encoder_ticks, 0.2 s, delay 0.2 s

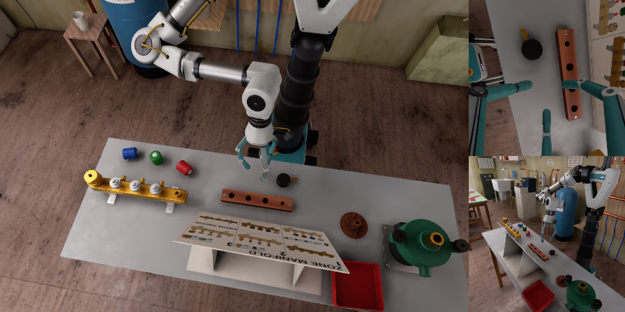R joints 41 47 -73 135 39 -90 117, 435 -111 85, 25 8 -97, 78 -61 15, 59, tips 0 -36 200, 31 18 200, -31 18 200. Torso joints 467. Base. Camera 825 -108 947, -44 -9 -89, -18 98 -2
2513,2584,1218,3584,2492,1022,3377,59,0,-36,200,31,18,200,-31,18,200,467,0,0,2048

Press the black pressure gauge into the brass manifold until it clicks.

2581,2473,1197,3472,2646,1004,3193,59,0,-36,200,31,18,200,-31,18,200,467,0,0,2048
